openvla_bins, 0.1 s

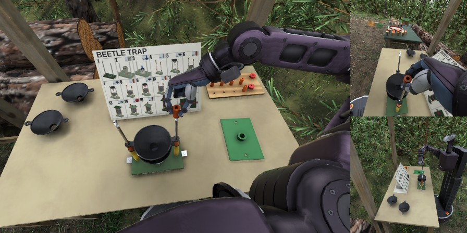R 3 -14 393, -19 84 51, -92 -33 21, 11, tips 13 27 105, 20 50 105, 5 51 105, -9 36 47, -19 35 43. Base. Camera 636, 0 -55 -84

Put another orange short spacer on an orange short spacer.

128 131 132 128 128 128 0 128 128 128 128 128 128 128 128 128 128 128 128 128 128 128 128 128 128
